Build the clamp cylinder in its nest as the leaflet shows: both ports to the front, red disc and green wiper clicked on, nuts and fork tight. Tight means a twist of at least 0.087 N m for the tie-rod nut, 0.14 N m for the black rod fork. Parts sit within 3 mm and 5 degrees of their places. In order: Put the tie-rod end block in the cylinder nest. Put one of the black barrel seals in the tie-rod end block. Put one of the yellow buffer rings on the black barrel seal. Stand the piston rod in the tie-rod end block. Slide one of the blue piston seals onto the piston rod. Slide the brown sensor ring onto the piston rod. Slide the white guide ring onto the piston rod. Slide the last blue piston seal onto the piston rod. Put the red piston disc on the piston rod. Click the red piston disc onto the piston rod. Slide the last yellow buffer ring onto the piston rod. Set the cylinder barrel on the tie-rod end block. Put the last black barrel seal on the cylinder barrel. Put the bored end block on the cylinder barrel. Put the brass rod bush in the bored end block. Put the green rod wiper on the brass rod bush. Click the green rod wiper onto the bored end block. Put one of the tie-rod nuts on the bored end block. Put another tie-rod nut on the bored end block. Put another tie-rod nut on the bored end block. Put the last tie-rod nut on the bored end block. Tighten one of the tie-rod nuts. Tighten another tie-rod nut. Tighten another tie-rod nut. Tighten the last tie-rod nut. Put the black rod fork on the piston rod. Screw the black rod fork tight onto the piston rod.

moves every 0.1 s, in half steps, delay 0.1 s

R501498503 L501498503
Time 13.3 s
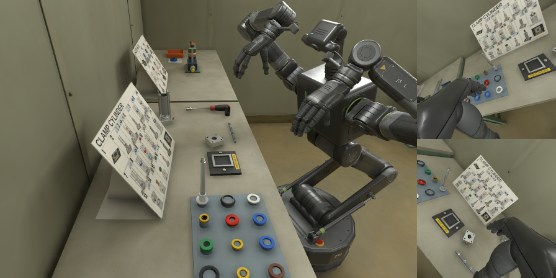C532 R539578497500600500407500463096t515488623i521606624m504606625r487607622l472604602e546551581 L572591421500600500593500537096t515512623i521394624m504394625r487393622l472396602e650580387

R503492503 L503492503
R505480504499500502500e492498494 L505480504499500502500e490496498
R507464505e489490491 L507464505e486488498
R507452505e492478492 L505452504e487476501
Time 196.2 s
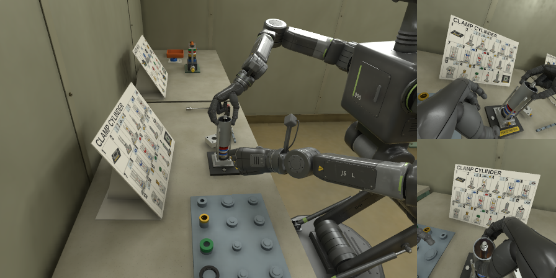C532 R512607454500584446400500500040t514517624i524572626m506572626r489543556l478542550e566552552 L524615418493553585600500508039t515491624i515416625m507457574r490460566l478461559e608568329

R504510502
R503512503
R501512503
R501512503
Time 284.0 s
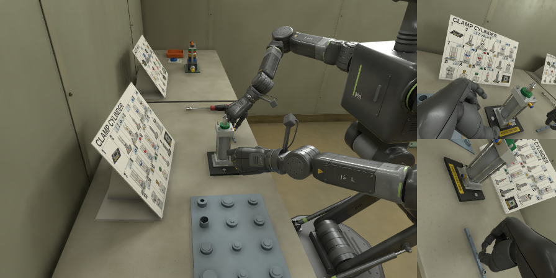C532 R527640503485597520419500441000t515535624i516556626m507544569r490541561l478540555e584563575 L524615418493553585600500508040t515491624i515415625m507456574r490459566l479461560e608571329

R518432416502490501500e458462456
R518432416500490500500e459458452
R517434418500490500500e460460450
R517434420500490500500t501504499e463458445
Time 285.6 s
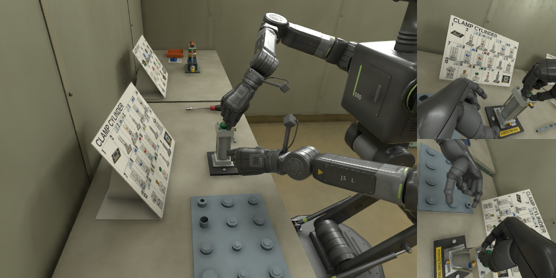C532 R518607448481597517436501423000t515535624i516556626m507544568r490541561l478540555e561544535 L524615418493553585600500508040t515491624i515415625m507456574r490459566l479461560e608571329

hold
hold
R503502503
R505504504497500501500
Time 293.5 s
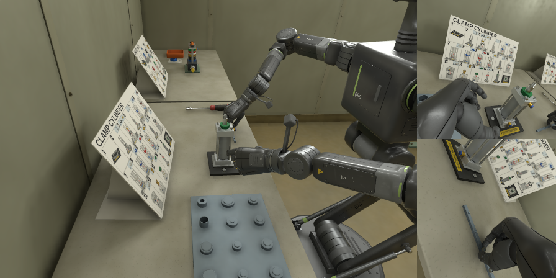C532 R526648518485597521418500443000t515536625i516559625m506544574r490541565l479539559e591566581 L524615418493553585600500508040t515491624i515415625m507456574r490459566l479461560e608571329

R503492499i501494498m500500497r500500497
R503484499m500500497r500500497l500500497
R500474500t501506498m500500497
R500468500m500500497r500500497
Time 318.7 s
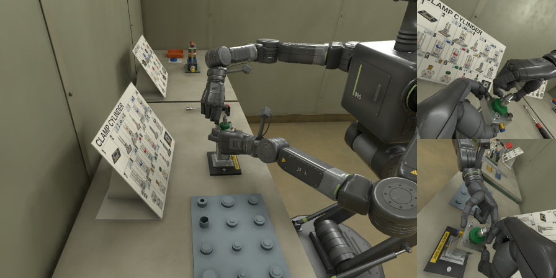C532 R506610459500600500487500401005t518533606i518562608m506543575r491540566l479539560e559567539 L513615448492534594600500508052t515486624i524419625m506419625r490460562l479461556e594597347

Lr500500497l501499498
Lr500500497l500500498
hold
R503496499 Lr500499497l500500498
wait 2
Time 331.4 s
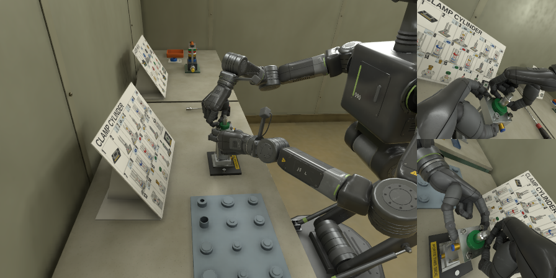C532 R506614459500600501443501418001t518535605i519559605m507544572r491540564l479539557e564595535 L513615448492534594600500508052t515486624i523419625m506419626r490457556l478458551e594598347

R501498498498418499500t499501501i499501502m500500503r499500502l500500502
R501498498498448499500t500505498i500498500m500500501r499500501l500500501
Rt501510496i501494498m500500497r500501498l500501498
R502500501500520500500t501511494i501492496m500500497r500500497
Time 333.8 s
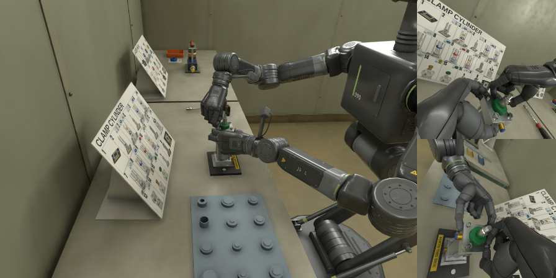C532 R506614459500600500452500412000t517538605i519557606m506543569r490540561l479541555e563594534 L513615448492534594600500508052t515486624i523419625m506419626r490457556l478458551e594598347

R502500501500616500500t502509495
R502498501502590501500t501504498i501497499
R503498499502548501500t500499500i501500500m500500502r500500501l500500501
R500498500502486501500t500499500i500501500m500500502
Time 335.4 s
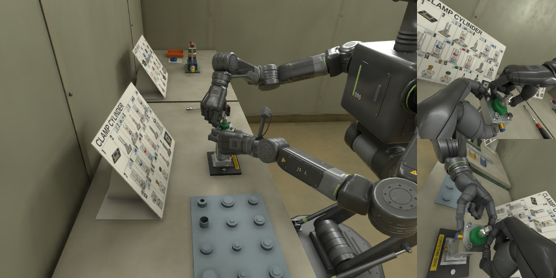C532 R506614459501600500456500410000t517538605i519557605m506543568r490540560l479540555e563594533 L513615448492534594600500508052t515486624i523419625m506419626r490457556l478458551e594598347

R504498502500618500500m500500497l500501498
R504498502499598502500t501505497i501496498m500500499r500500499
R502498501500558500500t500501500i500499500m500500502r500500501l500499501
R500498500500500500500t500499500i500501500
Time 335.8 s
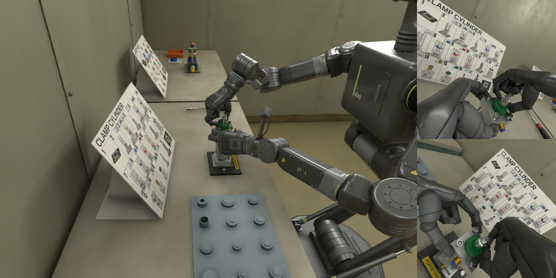C532 R506614459500600500408500460000t517538605i519557606m506544565r490541558l478541553e564597533 L513615448492534594600500508052t515486624i523419625m506419626r490457556l478458551e594598347

R500500500501440498500t500498500i500501500
R499500502501402498500
R499500502500388500500
R500498500497392501500
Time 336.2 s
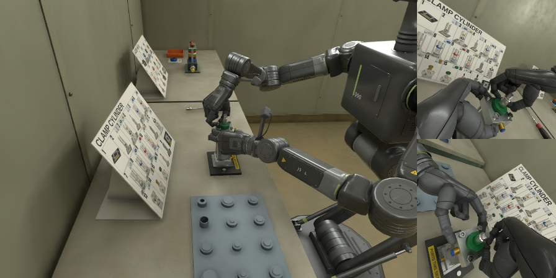C532 R506614459501600501433501426001t517535605i519559606m506544567r490541559l479540554e564596534 L513615448492534594600500508052t515486624i523419625m506419626r490457556l478458551e594598348

R501498498497404501500
R503498497498428499500t501503500i500500501m500500507r500499506l500499505
R503498499500460500500t501507498i500496499m500500504r500499504l500499503
R502498501500496500500t502511495i501492497m500501500r499500500l500501500
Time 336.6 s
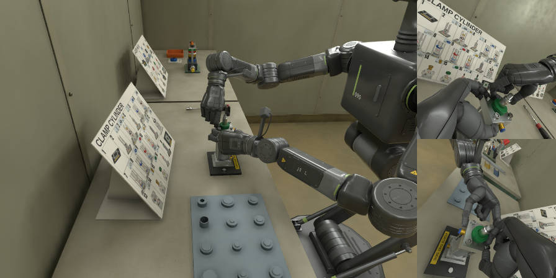C532 R506614459501600500486500401001t517535606i519559606m506543571r491540562l479539556e561592530 L513615448492534594600500508052t515486624i523419625m506419626r490457556l478458551e594598347

R502500501500534500500t501511494i501492496m500500497l501501498
R502498501500566500500i501492497m500500497r500500497l501501498
R504498502502592501500m500500497r500501497l501501498
R504498502502606501500t502510495m500500497
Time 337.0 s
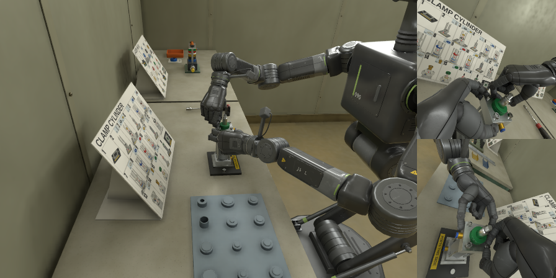C532 R506614459501600500459501409000t517538605i519557606m507544568r490541560l479540555e563593533 L513615448492534594600500508052t515486624i523419625m506419626r490457556l478458551e594598347

R504500502500614500500m500500497r500501497l500500498
R504500502499606502500t501507497i501495498m500500499r500500499l500500499
R502498501499568502500t500502499i500499499m500500501r500500501l500500501 Lt501464490m500518495
R502498501500512500500t500499500i500501500m500500502
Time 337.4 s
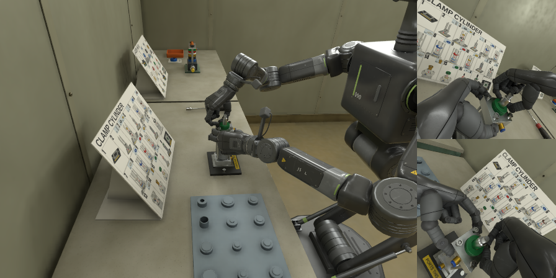C532 R506614459500600500409500459000t517538605i519557606m507544565r490541558l479541553e564596534 L513615448492534594600500508052t515486624i523419625m506419626r490457556l478458551e594598347

R500500500501450498500t500498500r500500501
R500500500501406498500i500501500
R499500502500388500500t500499500
R500500500499390502500
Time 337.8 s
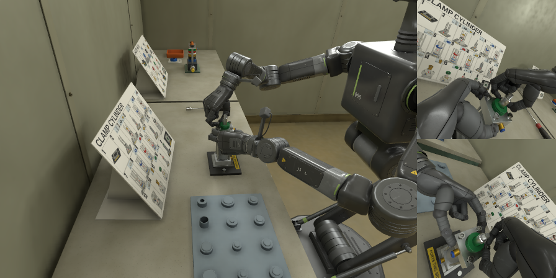C532 R506614459501600501430501428001t517535605i519559606m507544567r490541559l478541554e564595535 L513615448492534594600500508052t515486624i523419625m506419625r490457556l478458551e594598348

R501500498497402501500
R502498496498422499500
R503498499498454499500
R503498499500482500500
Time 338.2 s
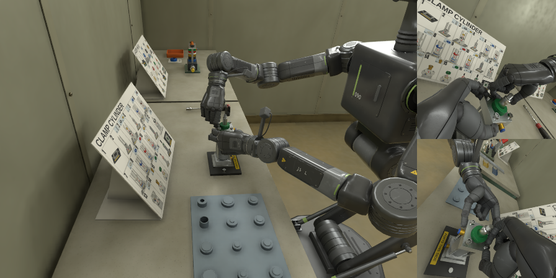C532 R506614459500600500485500401002t517535606i519559606m507544567r490541559l479541554e561591531 L513615448492534594600500508052t515486624i523419625m506419625r490457556l478458551e594597347

Rt500500499
hold
Rt501500500i499502502m500500503r500499503l500499502
Rt501499501m500500507r500499507l500498505
Rt501503500i500499500m500500506r500499505
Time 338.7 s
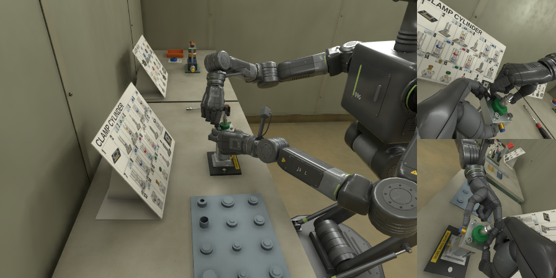C532 R506614459500600500489500401002t517535605i518559606m507543569r490541561l478540555e561590530 L513615448492534594600500508052t515486624i523419625m506419625r490457556l478458551e594597347

R502500501500516500500t501507498i501495498m500500501r500500501l501500501
R501500503500544500500t501512495i502490495m500500497r500500497l501501497
R503500503500574500500l501501497
R504500502500596500500m500500497r500500497l500500498e520538515
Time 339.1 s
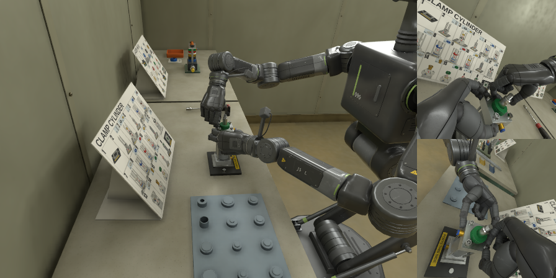C532 R506614459501600500469500405000t517537605i519557606m507543571r490540563l479540557e562592532 L513615448493534594600500508052t515486624i523419625m506419625r490457556l478458551e594597347

R504500502500610500500t502510495m500500497r500500497l500500498 Lt503464490
R504500502500616500500m500500497l500500498
R504498502502596501500t501505498i500496499m500500499r500500499l500500499
R502498501502552501500t500499500i500499500m500500502r500500502l500500501
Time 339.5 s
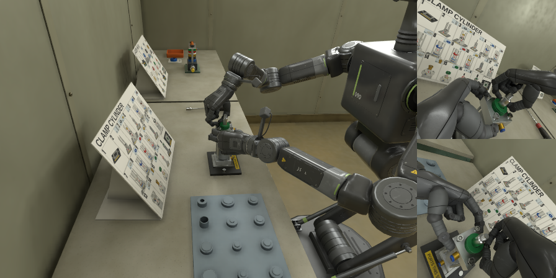C532 R506614459501600499413500451000t517538605i519557606m507543567r490540560l479540554e565598534 L513615448492534594600500508052t515486624i523419625m506419625r490457556l478458551e594597347

R500498500502494501500i500501500r500500502
R500500500500436500500t500499500
R500500500500398500500i500501499
R500500500500386500500
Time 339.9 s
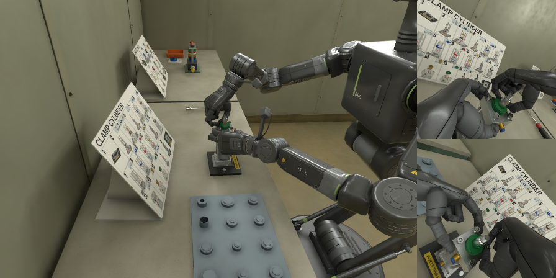C532 R506614459500600500421500439000t517536605i519558606m507543570r490540562l478540555e565598533 L513615448492534594600500508052t515486624i523419625m506419625r490457556l478458551e594597348

R498498499500392500500
R498498499498406499500
R501498498497430501500t501503499i500499501m499500504r500500504l501499504
R503498499497462501500t501508497i500495499m500500501r500501501l501499502
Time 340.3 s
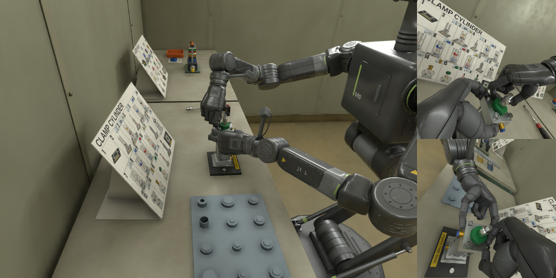C532 R506614459500600500479501402001t517535605i519559606m507543570r490540562l478540555e562593531 L513615448492534594600500508052t515486624i523419625m506419625r490457556l478458551e594597347

R502498501500500500500t502512495i502492497m500500498r499501498l500500499
R504498502501536498500r500500497l500500497
R504500502500568500500i501492496m500500497r500500497
R504500502500594500500t501510495m500500497r500500497l501501498
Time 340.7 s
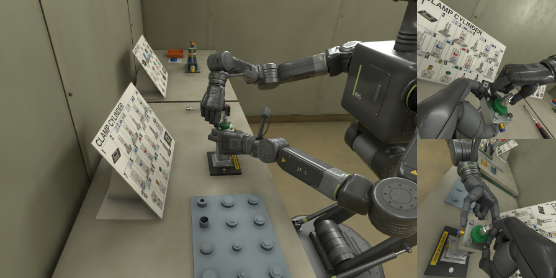C532 R506614459501600500472500404000t518538605i520557606m507543569r490541561l479540555e562592531 L513615448492534594600500508052t515486624i523419625m506419625r490457556l478458551e594597347

R504500502500608500500m500500497l501501498
R504500502500616500500m500500497r500501497l501501498
R502498501500602500500t501506497i501495498m500500499r500500499l500500499
R502498501501562503500t500501500i500499500m500500501r500500501l500499501
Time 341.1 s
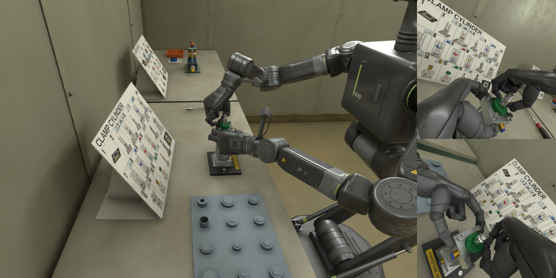C532 R506614459501600500415500448000t517538605i519557606m507543565r490541558l479540553e564596535 L513615448492534594600500508052t515486624i523419625m506419625r490457556l478458551e594597347

R500498500502508501500t500499500i500501500m500500502
R500500500502446501500t501499500
R500500500501406498500t501499500i500501499
R500500500500388500500
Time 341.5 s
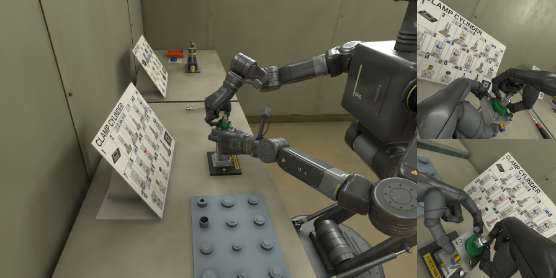C532 R506614459500600501419501441000t517536605i519559606m507543567r490541559l479539554e564596534 L513615448492534594600500508052t515486624i523419625m506419625r490457556l478458551e594597348

R498500499498390499500
R498498499497402501500t499500500
R500498500497424501500t500502500i500500501m500500507r500499506l500500505
R501498498498456499500t500507498i500496500m500500504r500500504l500500503
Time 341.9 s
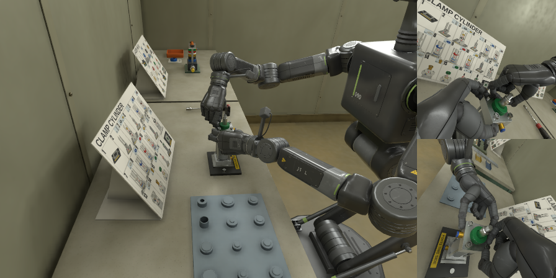C532 R506614459500600500476500403001t518535605i519559605m507543567r490541560l479539554e562592532 L513615448492534594600500508052t515486624i523419625m506419625r490457556l478458551e594597348

R503498499500492500500t501511495i501492497m500501500r499501500l500501500
R503498499500530500500t501511495m500500497r500500497
R504500502500562500500t501511495i501493497m500500497r500500497
R504500502500590500500m500500497r500500497l501501498
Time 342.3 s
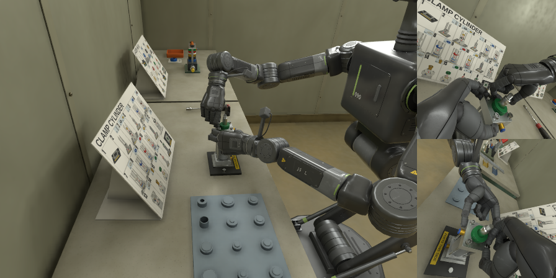C532 R506614459500600500475500403000t518537605i519557606m507544569r490541561l478540555e562592531 L513615448492534594600500508052t515486624i523419625m506419625r490457556l478458551e594597347

R504500502500606500500m500500497l501501498
R504500502500618500500m500500497r500501497l500501498
R502498501500610500500t502507497i501495498r500500499l500500499
R502498501502572501500t500502499i500498499m500500501r500500501l500500501
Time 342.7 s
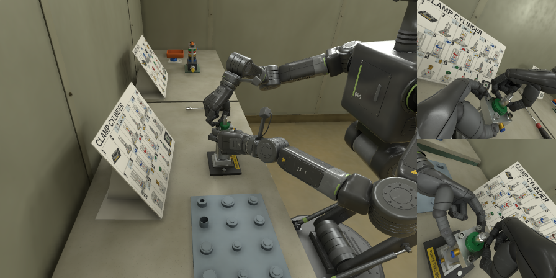C532 R506614459501600500417500444000t517538605i519558606m507544565r490541558l479541553e564595535 L513615448492534594600500508052t515486624i523419625m506419625r490457556l478458551e594597347

R500498500502522501500t500499500i500501500m500500502
R500500500502458501500t500499500
R500500500500412500500t500499500i500501500
R499500502500388500500
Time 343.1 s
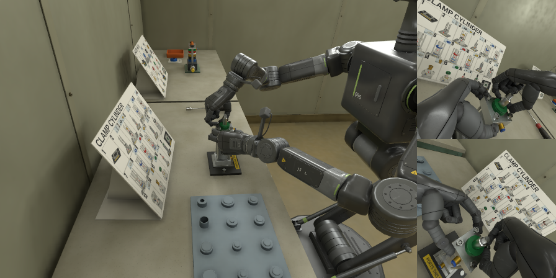C532 R506614459501600501417501445000t517536606i519559606m507544567r490541559l478541554e564596534 L513615448492534594600500508052t515486624i523419625m506419625r490457556l478458551e594597348

R498500499498388499500
R499500497498402499500
R502498496497418501500t500501500i499501501m499500507r500499506l501498505
R503498499497450501500t501506498i501497499m499500505r500499505l501498504
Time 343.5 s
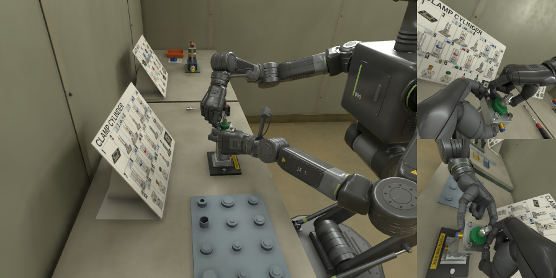C532 R506614459500600501474501403001t517535606i518559606m507544567r490541560l478541554e562592533 L513615448492534594600500508052t515486624i523419625m506419625r490457556l478458551e594597347

R503500499498484499500t501511495i501493497m500500501r500500501l500499501
R502500501500524500500t502512494i502491496m500500497r500500497l500500498
R502498501500556500500t501510495
R504498502502584501500m500500497r500500497l501501498e518532523
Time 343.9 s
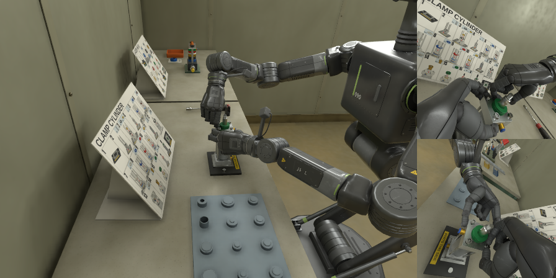C532 R506614459500600500477500403000t517537605i519557605m506543569r490540562l479540556e561591531 L513615448492534594600500508052t515486624i523419625m506419625r490457556l478458551e594597347

R504498502500604500500m500500497r500500497l501501498e517542507
R504498502500614500500t502510495m500500497l501501498
R504498502500614500500t502508496i501494498r500500498
R503498499500580500500t501503499i500498499m500500501r500500501
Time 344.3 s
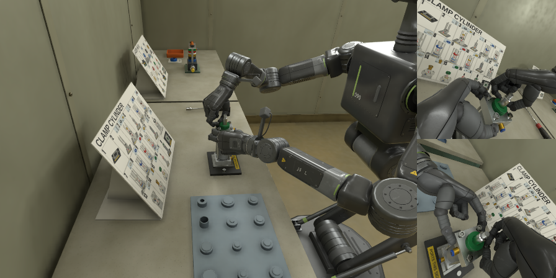C532 R506614459501600500419500441000t517538605i520557606m506543566r491540559l479541554e565598534 L513615448492534594600500508052t515486624i523419625m506419625r490457556l478458551e594598347

R503498499502534501500t500499500i500500499l500500501
R500500500502470501500t500499500i500501500
R500500500500418500500t500499500i500501500
R499500502500390500500
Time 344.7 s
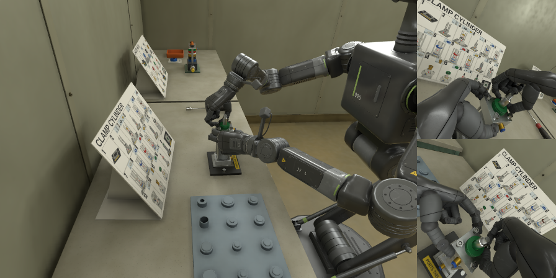C532 R506614459500600500414501448000t517536605i520559606m506543567r491540560l479541554e564598532 L513615448492534594600500508052t515486624i523419625m506419625r490457556l478458551e594598347

R498498499500384500500
R498498499498398499500
R501498498497416501500i498502502m500500507r499500506l500499505
R501498498497444501500t500505498i499497500m500500505r499500505l500499504
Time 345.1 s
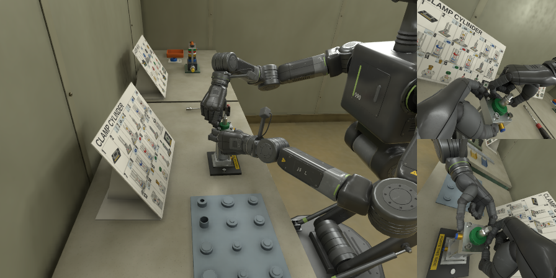C532 R506614459501600500471501404001t517535606i519559606m506543567r491540560l479540555e563594532 L513615448492534594600500508052t515486624i523419625m506419625r490457556l478458551e594598347

Rt501510496i500493498m500501501r500501501l500500501
R502500501500514500500t502512494i502491495m500500497r500500497l501500498
R504500502500550500500m500500497r500500497
R504500502501580498500t502511495m500500497r500500497l501501498
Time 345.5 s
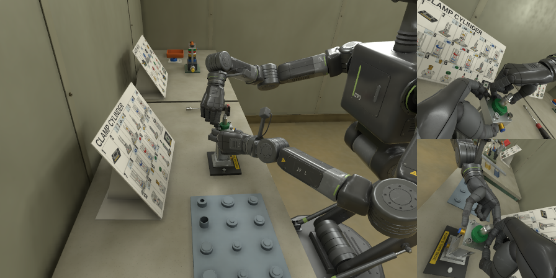C532 R506614459500600500480500402000t517537605i519557606m506543569r490540562l479540557e561593530 L513615448492534594600500508052t515486624i523419625m506419625r490457556l478458551e594598347

R504498502501602498500i501493497m500500497r500500497l500500498
R504498502502612501500m500500497l500500498
R504498502501616503500t502509496i501493498m500500498r500500498l500500498
R504498500499588502500t501504498i501497499m500501500r500501500l500501500
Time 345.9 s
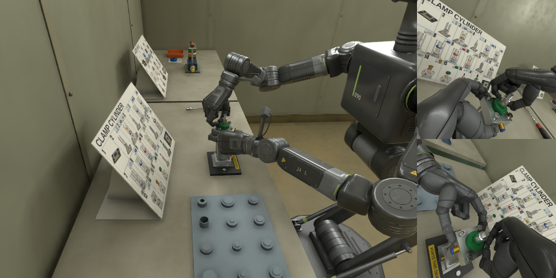C532 R506614459501600500422501438000t517538605i519557606m506543566r490540559l479540554e564596535 L513615448492534594600500508052t515486624i523419625m506419625r490457556l478458551e594598347

R503498499500544500500t500500499i500500499m500500502r500500501l500500501
R501500498501482498500t500499500i500501499m500500502
R500500500503426499500t500499500r500500501
R499500502500394500500
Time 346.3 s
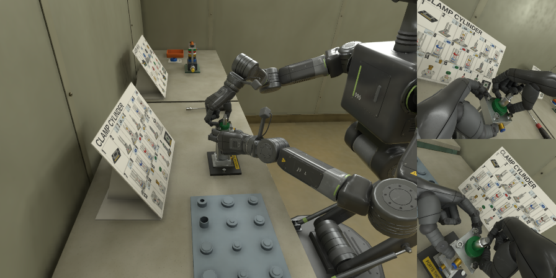C532 R506614459501600500413501451000t517536605i519558606m506544567r490540560l478540555e564597532 L513615448492534594600500508052t515486624i523419625m506419625r490457556l478458551e594598347

R497500501499388502500
R498498499497394501500
R501498498497408501500
R501498498498438499500
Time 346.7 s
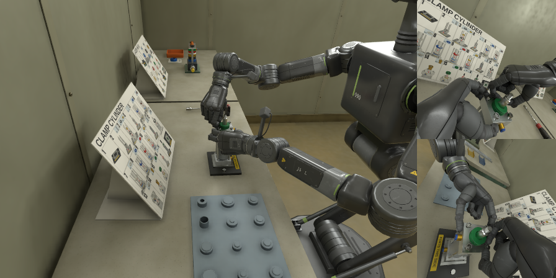C532 R506614459500600500469500405001t518535605i519559606m506544568r490540560l478540555e563594533 L513615448492534594600500508052t515486624i523419625m506419625r490457556l478458551e594598347

R503498499498470499500
R502498501t499501499
Lt504464490
hold
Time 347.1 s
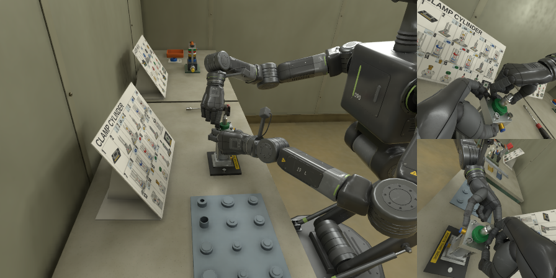C532 R506614459501600499488499401001t518535605i519559606m506544568r490540560l478540555e561591530 L513615448492534594600500508052t515486624i523419625m506419625r490457556l478458551e594598347

Rt500502500i499500501m500500507r500500506l501499505
R502498501502498501500t501506498i500496499m500500504r500500504l501499503
R502498501502504501500t501510496i501492497m500501500r499501500l501500500
R500500500500530500500t501511495i501491496m500500497r500500497
R501500503500560500500m500500497r500500497
